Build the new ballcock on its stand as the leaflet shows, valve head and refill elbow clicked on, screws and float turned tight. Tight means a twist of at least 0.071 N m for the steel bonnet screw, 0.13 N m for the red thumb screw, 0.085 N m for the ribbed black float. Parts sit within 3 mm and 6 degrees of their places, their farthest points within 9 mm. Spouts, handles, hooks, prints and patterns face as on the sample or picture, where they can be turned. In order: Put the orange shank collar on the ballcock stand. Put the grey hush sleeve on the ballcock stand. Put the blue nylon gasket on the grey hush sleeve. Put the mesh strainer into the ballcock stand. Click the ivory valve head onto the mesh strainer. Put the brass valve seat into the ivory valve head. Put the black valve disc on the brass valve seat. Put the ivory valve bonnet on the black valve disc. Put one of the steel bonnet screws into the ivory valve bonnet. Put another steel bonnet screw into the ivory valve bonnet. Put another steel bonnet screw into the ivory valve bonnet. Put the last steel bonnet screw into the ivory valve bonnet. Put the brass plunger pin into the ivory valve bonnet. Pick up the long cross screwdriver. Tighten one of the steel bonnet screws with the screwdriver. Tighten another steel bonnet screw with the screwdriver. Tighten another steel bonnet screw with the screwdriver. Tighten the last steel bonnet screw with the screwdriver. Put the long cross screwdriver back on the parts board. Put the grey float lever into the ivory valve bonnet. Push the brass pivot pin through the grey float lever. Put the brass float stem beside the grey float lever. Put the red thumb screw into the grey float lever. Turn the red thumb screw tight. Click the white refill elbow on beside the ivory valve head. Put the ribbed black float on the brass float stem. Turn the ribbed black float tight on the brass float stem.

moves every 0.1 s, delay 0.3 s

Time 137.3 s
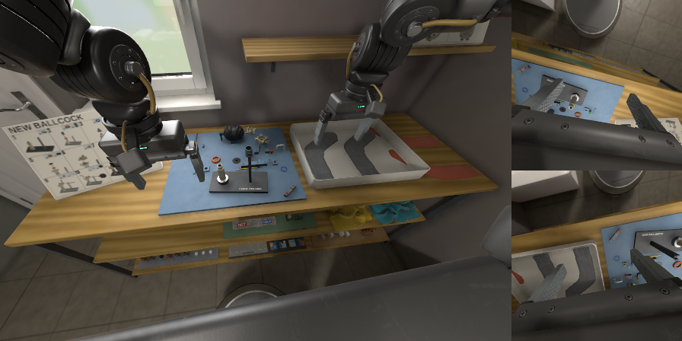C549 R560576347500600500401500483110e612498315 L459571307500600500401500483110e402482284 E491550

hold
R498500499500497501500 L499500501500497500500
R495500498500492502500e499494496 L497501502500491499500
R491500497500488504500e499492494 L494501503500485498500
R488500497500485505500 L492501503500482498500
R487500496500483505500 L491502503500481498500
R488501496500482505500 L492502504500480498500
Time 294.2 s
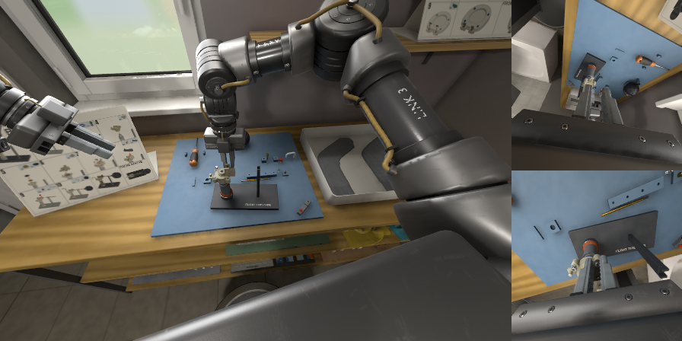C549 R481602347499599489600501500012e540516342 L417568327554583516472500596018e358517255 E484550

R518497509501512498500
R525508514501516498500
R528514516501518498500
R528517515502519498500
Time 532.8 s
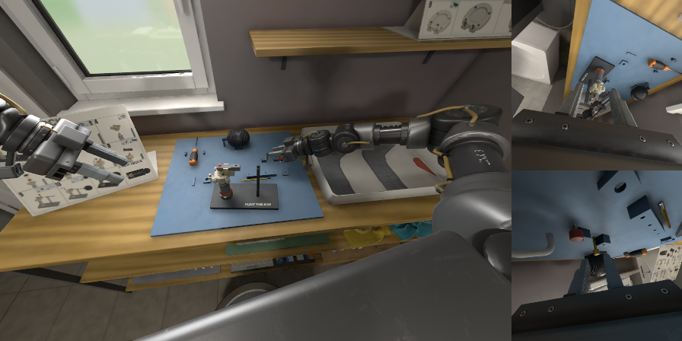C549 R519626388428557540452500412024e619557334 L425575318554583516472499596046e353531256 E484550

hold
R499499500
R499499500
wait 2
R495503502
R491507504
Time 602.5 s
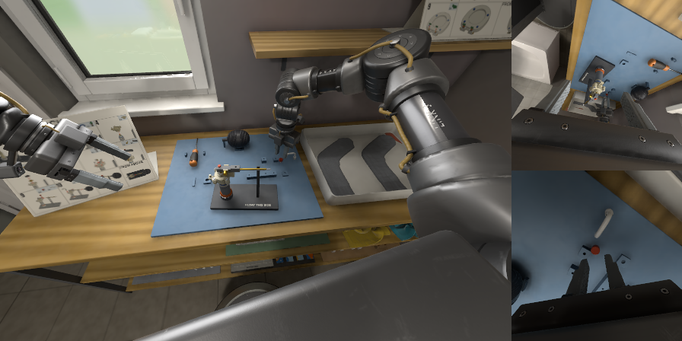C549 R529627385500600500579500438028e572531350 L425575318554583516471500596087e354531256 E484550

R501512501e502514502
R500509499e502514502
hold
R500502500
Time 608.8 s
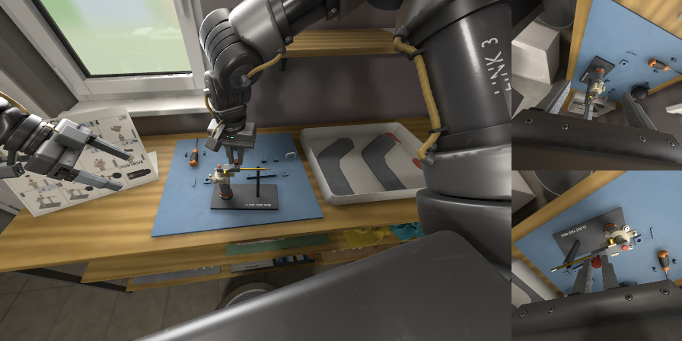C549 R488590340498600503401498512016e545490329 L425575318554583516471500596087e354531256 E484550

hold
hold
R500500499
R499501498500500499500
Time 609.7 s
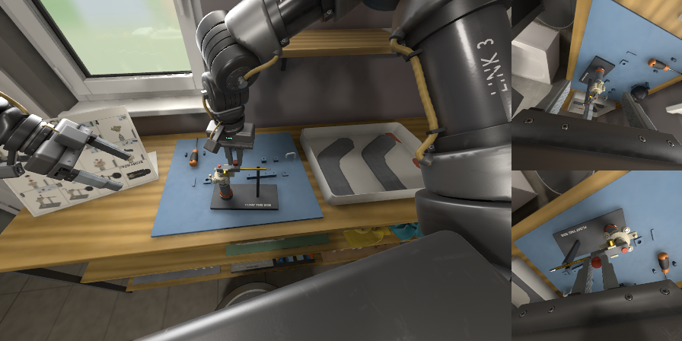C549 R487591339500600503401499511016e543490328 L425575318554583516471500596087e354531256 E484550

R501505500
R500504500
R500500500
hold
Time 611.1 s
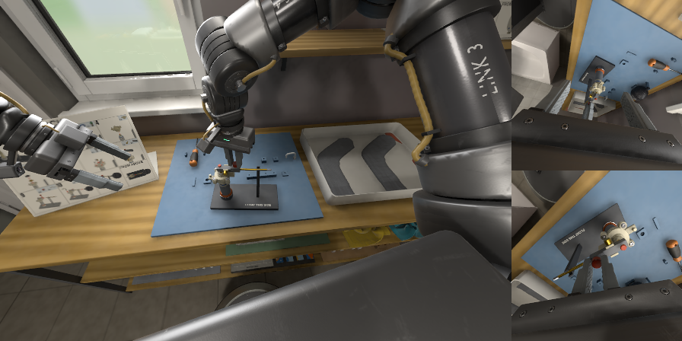C549 R487592339500600503408499540016e543493330 L425575318554583516471500596087e354531256 E484550

R500499500500555502500
R500500500500555502500
R500500500500555502500
R500500500500556502500e501507504
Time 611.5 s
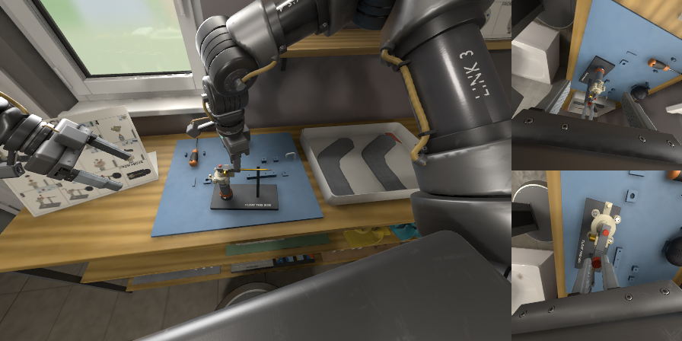C549 R487593339500600503464497593016e545496333 L425575318554583516471500596087e354531256 E484550

R500500499499556501500
R500499499499556501500
R500499499500556502500
R500500499500555502500e502507505
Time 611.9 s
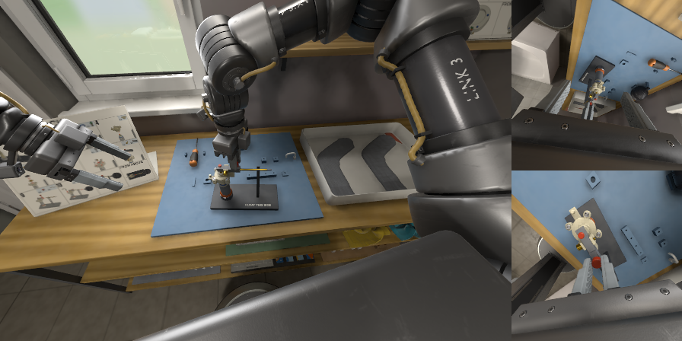C549 R487592339499600503541497591016e546500336 L425575318554583516471500596087e354531256 E484550

R500500499500555502500
R500500499500556502500e501504503
R500500499500557502500e500498499
R500500499499556502500
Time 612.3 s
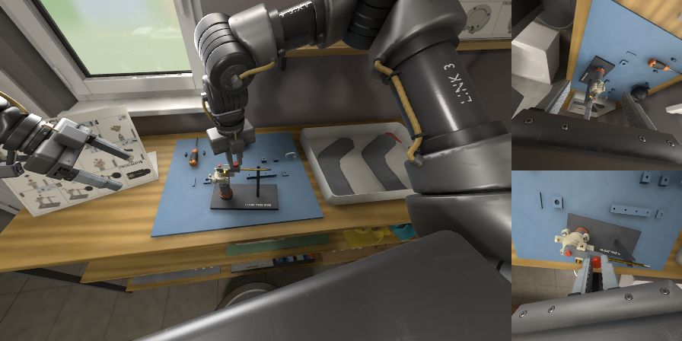C549 R487592339500600503594499535016e546503338 L425575318554583516471500596087e354530256 E484550

R500499499499556502500e500503502
R500499500499556502500e500498499
R500500500500556502500e499497498
R500500499500555502500
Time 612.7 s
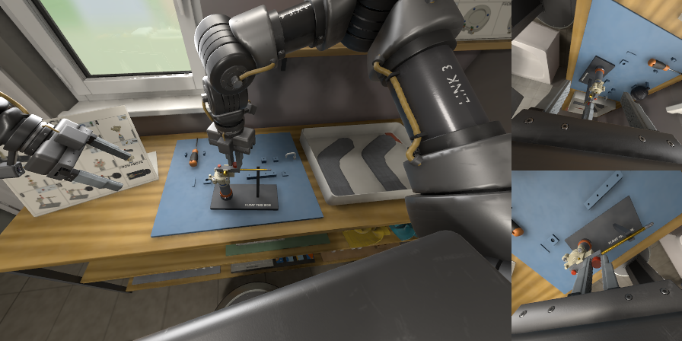C549 R487593339500600503586502449016e547505339 L425575318554583516471500596087e354530256 E484550

R499500499500555502500e500500500
R499500500499556502500e499497498
R500499500500556502500
R500499500500552502500
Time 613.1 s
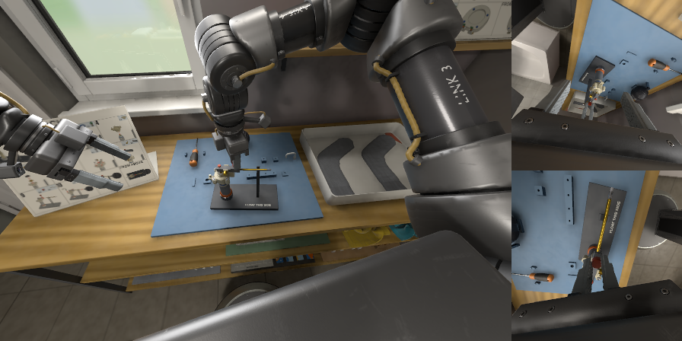C549 R487593339500600503533503406016e547504339 L425575318554583516471500596087e354531256 E484550

R500500500500533501500
hold
R500500500500502500500
hold
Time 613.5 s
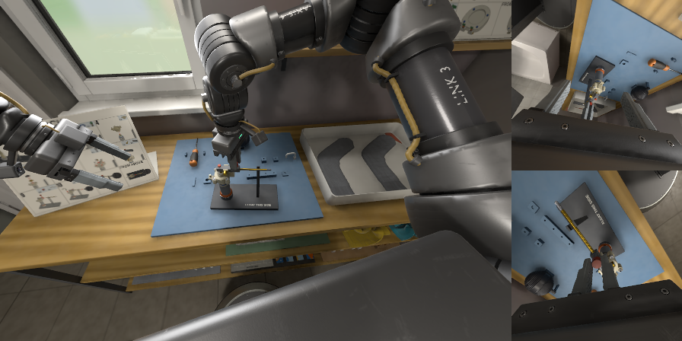C549 R487592339500600503451503413016e547506339 L425575318554583516471500596087e354531256 E484550

hold
R500500500500500500510
hold
hold
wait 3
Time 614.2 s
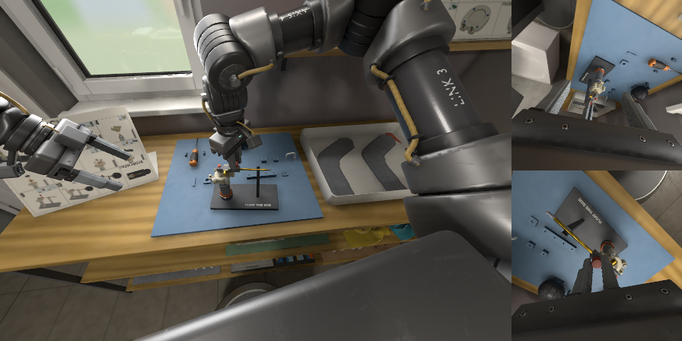C549 R487593339500600503447503415016e546506339 L425575318554583516471500596087e354531256 E484550

hold
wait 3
R500500500500488500500e500495497
R500500500500466499500
R501499500500449499500
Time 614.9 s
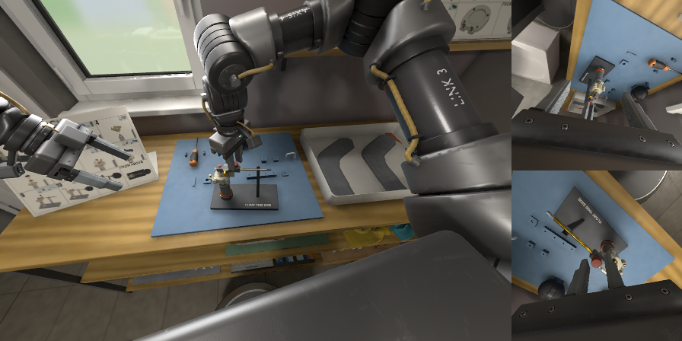C549 R487593339500600503447503415026e547506339 L425575318554583516471500596087e354531256 E484550

R500499499500443498500
R500500500500442498500e498490494
R500500500500442498500
R500499500500443499500
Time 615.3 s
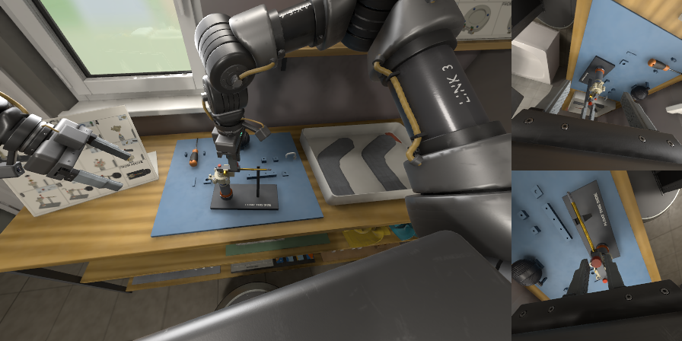C549 R487592339500600503495503400026e547504338 L425575318554583516471500596087e354530256 E484550

R500500499500443499500e498491494
R501500500500443498500
R500500500501441498500
R499500500500442499500
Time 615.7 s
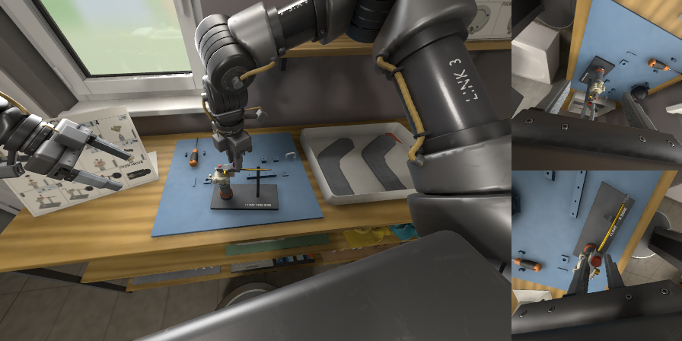C549 R487592339500600503569502428026e546500336 L425575318554583516471500596087e354531256 E484550

R500499500500442499500e498490492
R500499500500442498500
R501500500500442498500
R500500500500442498500
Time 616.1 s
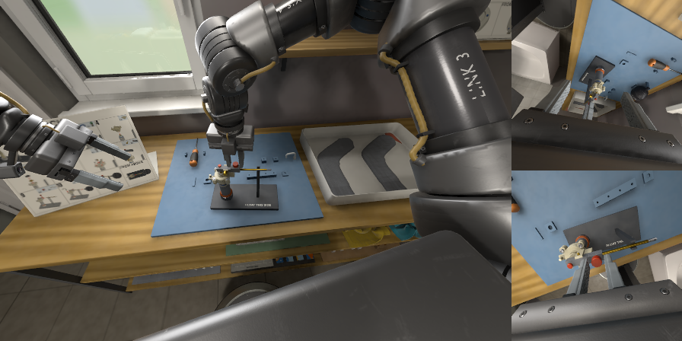C549 R487593339500600503600500502026e545497334 L425575318554583516471500596087e354531256 E484550

R500500500500442499500e497490492
R501500500500442499500
R501500500500442499500
R500500500500442498500
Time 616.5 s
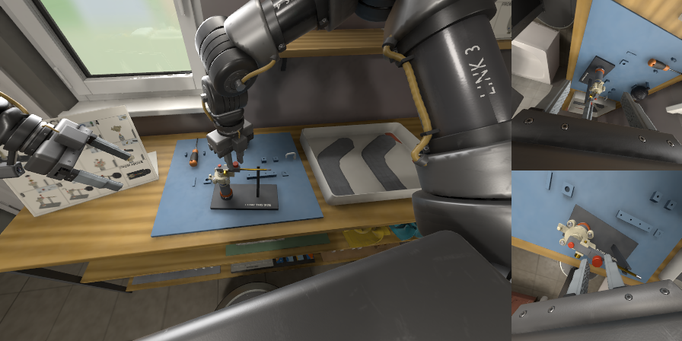C549 R487592339500600503565498576026e543493330 L425575318554583516471500596087e354531256 E484550

R500499500500442498500e494491489
R500500500500442498500e497496495
R500500499500443499500
R500500500500442499500
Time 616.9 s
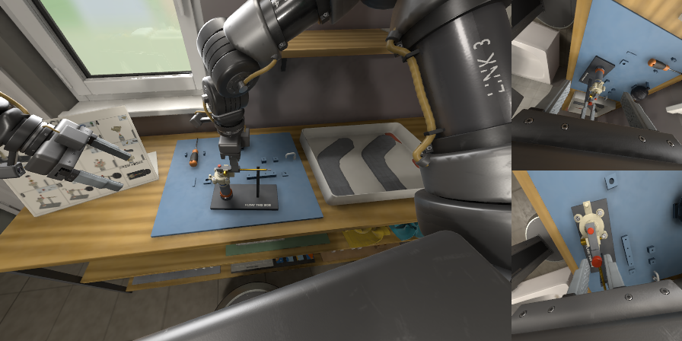C549 R487593339500600503489497599026e542490327 L425575318553583516471500596087e353531256 E484550

R501500500500441498500e501501501
R500500500500443498500
R499500500500443498500
R500499500500454499500
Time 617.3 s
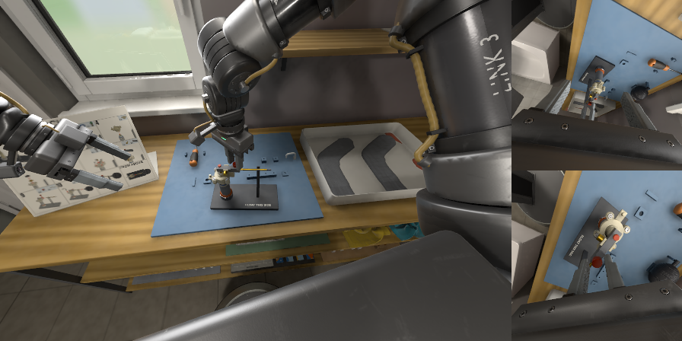C549 R487592339500600503419498559026e541488325 L425575318554583516471500596087e354531256 E484550

R500499499500476500500
hold
hold
hold
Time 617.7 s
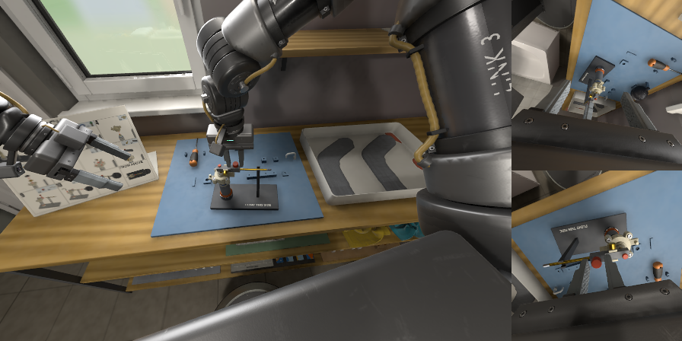C549 R487592339500600503400500493026e540487324 L425575318554583516471500596087e354530256 E484550

R500500500500501500474
R500500500
hold
hold
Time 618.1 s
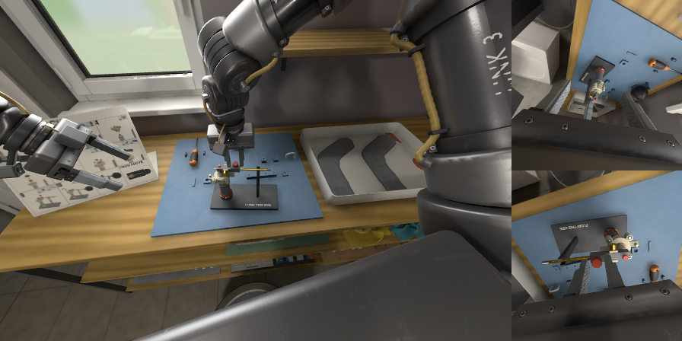C549 R487592339499600503400500491026e540487324 L425575318554583516471500596087e354530256 E484550

hold
hold
R500500500500503500500
R500500500500523500500
R500500500500544501500
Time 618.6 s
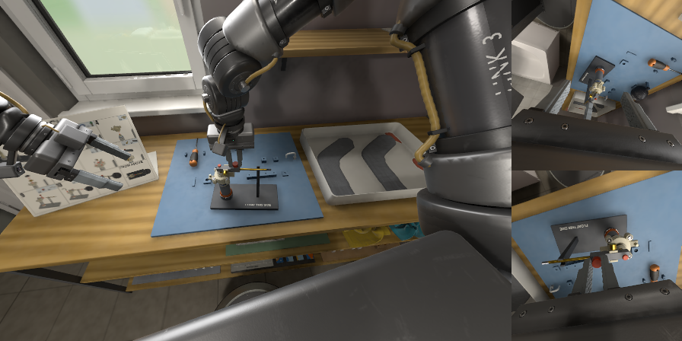C549 R487592339499600503400500491016e540487324 L425575318554583516471500596087e354530256 E484550

R500500500500555502500
R501500500500558502500e504506507
R501500500500558502500
R500500500500558502500
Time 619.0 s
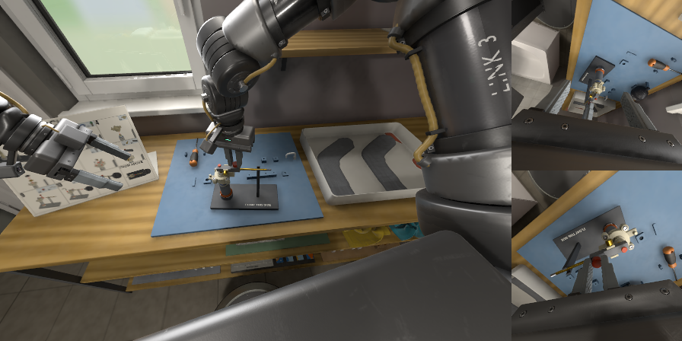C549 R487592339500600503409498541016e542489327 L425575318554583516471500596087e354530256 E484550

R500500500500558501500
R500500500500558501500
R501500500500558502500e503507506
R501500500500558502500
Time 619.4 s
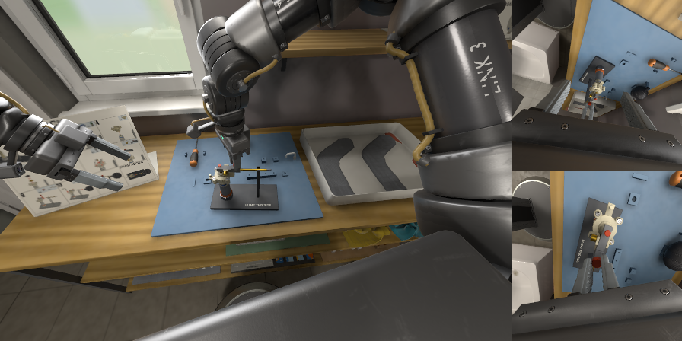C549 R487592339499600503459497591016e543492329 L425575318554583516471500596087e354531256 E484550

R501500499500558502500
R500500499500557502500
R500500500500558502500
R500500500499558502500e501507505
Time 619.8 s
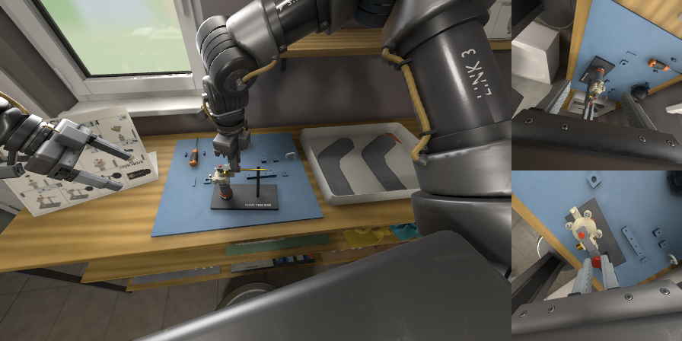C549 R487593339500600503539497592016e545495332 L425575318554583516471500596087e354531256 E484550

R500500499499559502500
R500500499500558501500
R500500499500558501500
R500500499500558502500
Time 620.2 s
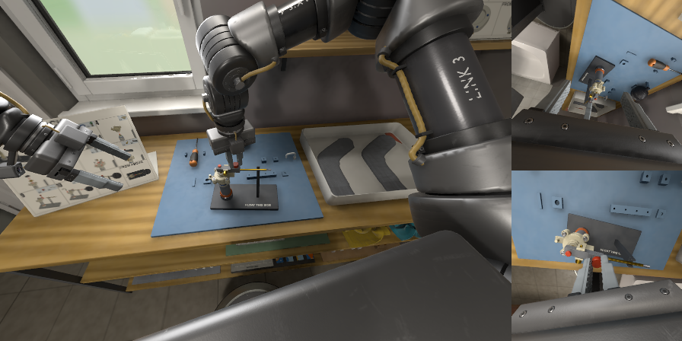C549 R487593339499600503594500534016e546499335 L425575318554583516471500596087e354531256 E484550

R500500499500558502500e502507504
R500500499499558502500
R500500500499558502500e501501501
R500500500500558502500e500498499
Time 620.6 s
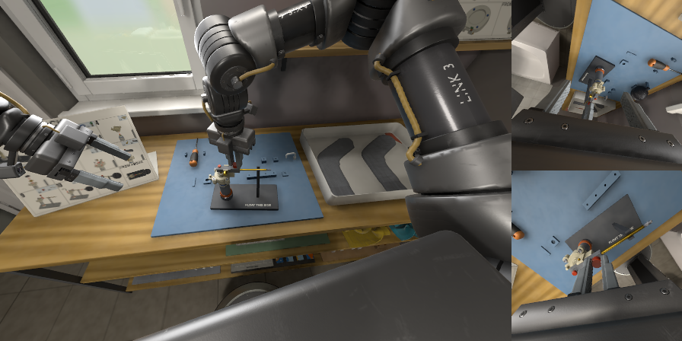C549 R487593339500600504588502453016e546503337 L425575318554583516471500596087e354531256 E484550

R500499500500557502500
R500500499500558502500e501503502
R500500500500559502500e500497499
R500500500500555502500
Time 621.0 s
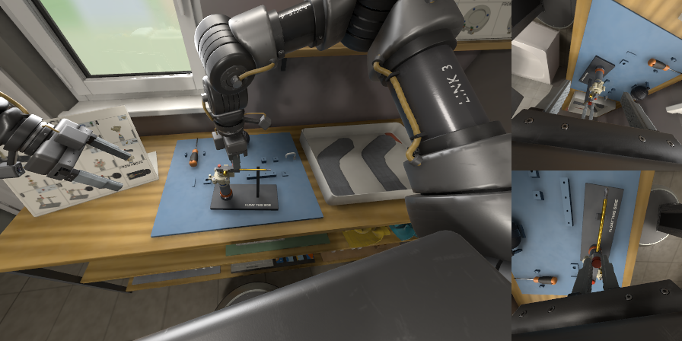C549 R487593339500600503526503403016e546503338 L425575318554583516471500596087e354530256 E484550

R500499500500535501500
R500500500
R500500500500502500500
hold
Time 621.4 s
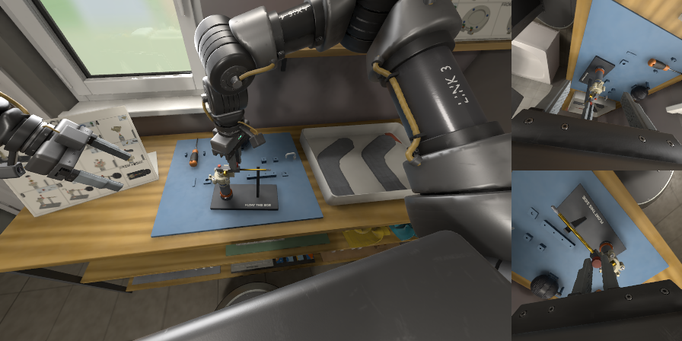C549 R487593339500600503447503415016e547505339 L425575318554583516471500596087e354531256 E484550

hold
R500500500500500500510
hold
hold
hold
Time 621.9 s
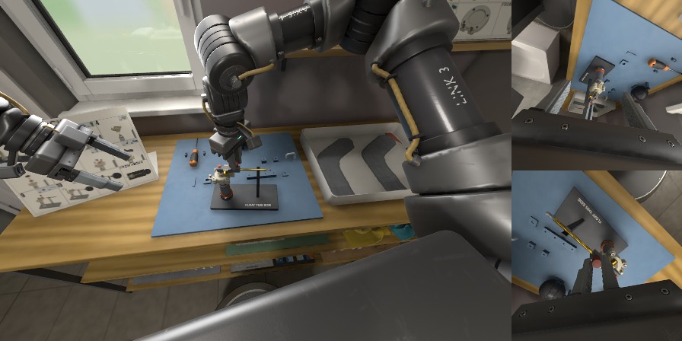C549 R487593339500600503446503416016e546505339 L425575318554583516471500596087e354531256 E484550

hold
hold
R500499500500488500500e500495497
R500499500500466499500
R500499500500449498500
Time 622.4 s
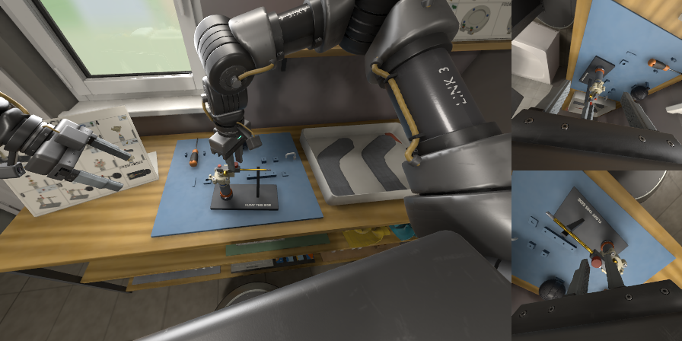C549 R487593339500600503446503416026e546505339 L425575318554583516471500596087e354531256 E484550

R500500499500443498500e499492495
R500500500500442499500
R500500500500442498500e499490493
R500500500500442498500
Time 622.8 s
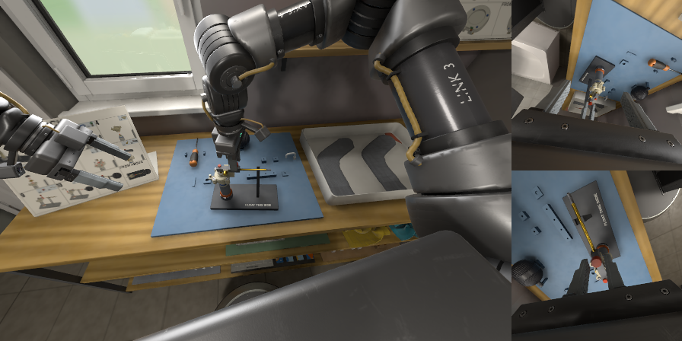C549 R487592339500600503494503400026e546503337 L425575318554583516471500596087e354531256 E484550

R500500500500442498500
R501500500500443498500e498490493
R500500500500442499500
R500499500500441499500
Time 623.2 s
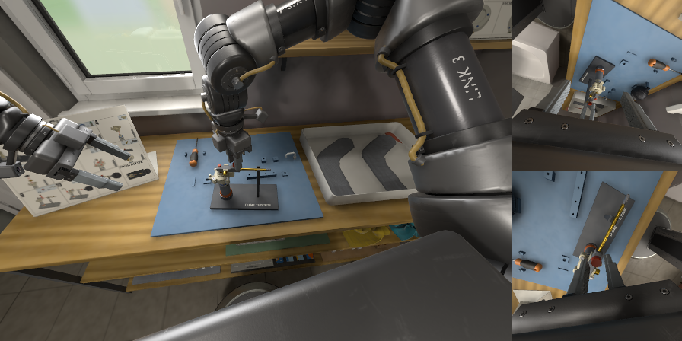C549 R487592339500600503577502436026e545498334 L425575318554583516471500596087e354530256 E484550

R500500500500442498500e497491493
R501500500501442498500
R500500499500442498500
R500500499500442499500e496490491
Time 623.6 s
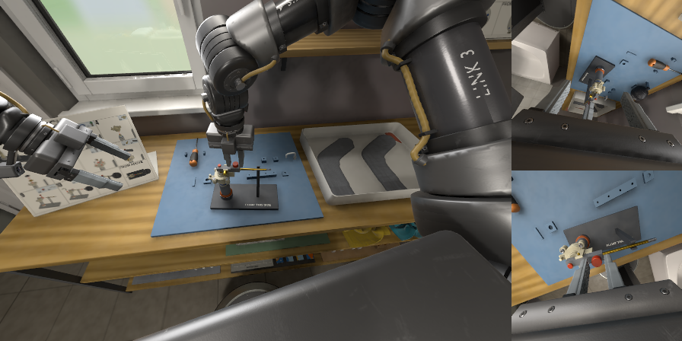C549 R487592339500600503600500503026e545495332 L425575318554583516471500596087e354530256 E484550

R500499500500442499500
R501499500500442498500
R500500500500442498500
R500500500500442498500
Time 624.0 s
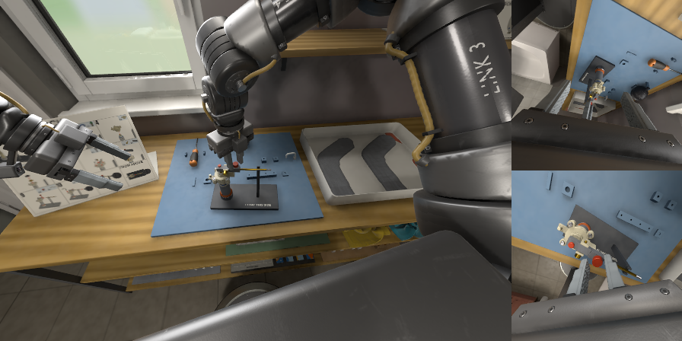C549 R487593339500600503566498575026e543492329 L425575318554583516471500596087e354531256 E484550

R500500500500441498500e499498498
R500500500500442499500
R501500500500442499500
R501500500500442498500e500500500
